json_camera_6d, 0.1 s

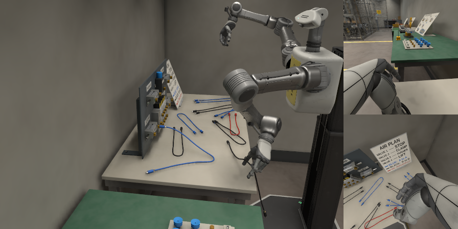R 359 -479 1985, 0 89 -45, -51 39 77, 24, tips 15 30 134, 25 71 135, 6 70 135, -11 71 131. L 322 236 1298, -55 78 29, -5 -37 93, 60, tips 10 5 130, 16 -96 135, 7 -47 81, -11 -43 71. Base. Camera 759, 0 -93 -37
{"right": {"position": [0.359, -0.479, 1.985], "rotation": [-0.860, -0.229, -0.457, -0.511, 0.387, 0.767], "gripper": 0.024, "thumb": [0.015, 0.030, 0.134], "index": [0.025, 0.071, 0.135], "middle": [0.006, 0.070, 0.135], "ring": [-0.011, 0.071, 0.131]}, "left": {"position": [0.322, 0.236, 1.298], "rotation": [-0.832, -0.498, -0.243, -0.046, -0.375, 0.926], "gripper": 0.060, "thumb": [0.010, 0.005, 0.130], "index": [0.016, -0.096, 0.135], "middle": [0.007, -0.047, 0.081], "ring": [-0.011, -0.043, 0.071]}, "base": [0.000, 0.000, 0.000]}

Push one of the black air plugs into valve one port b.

{"right": {"position": [0.359, -0.479, 1.985], "rotation": [-0.860, -0.228, -0.457, -0.511, 0.388, 0.767], "gripper": 0.024, "thumb": [0.015, 0.030, 0.134], "index": [0.025, 0.071, 0.135], "middle": [0.006, 0.071, 0.135], "ring": [-0.011, 0.071, 0.131]}, "left": {"position": [0.325, 0.213, 1.290], "rotation": [-0.831, -0.501, -0.243, -0.047, -0.372, 0.927], "gripper": 0.060, "thumb": [0.010, 0.005, 0.130], "index": [0.016, -0.097, 0.135], "middle": [0.007, -0.047, 0.080], "ring": [-0.011, -0.043, 0.071]}, "base": [0.000, 0.000, 0.000]}
